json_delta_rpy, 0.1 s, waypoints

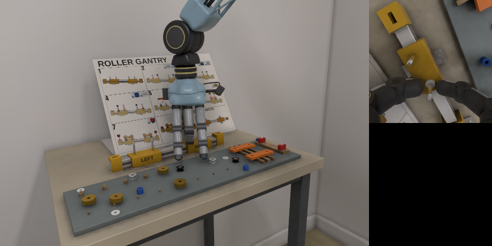R 739 -441 32, 0 0 -100, -19 98 0, 16, tips 0 -22 158, 30 110 168, 0 18 160, -30 111 168. Camera 618 261 272, 18 -95 -26, -98 -17 -5

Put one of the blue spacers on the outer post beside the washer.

{"arm": {"position": {"x": -1.0, "y": 1.7, "z": 21.7}, "rotation": {"roll": -0.1, "pitch": -0.4, "yaw": 0.6}, "thumb": {"thumb_x": 0.0, "thumb_y": 1.1, "thumb_z": 0.0}, "index": {"index_x": 0.0, "index_y": 5.0, "index_z": -3.0}, "middle": {"middle_x": 0.0, "middle_y": 0.5, "middle_z": 0.0}, "ring": {"ring_x": 0.0, "ring_y": 5.0, "ring_z": -4.0}}}
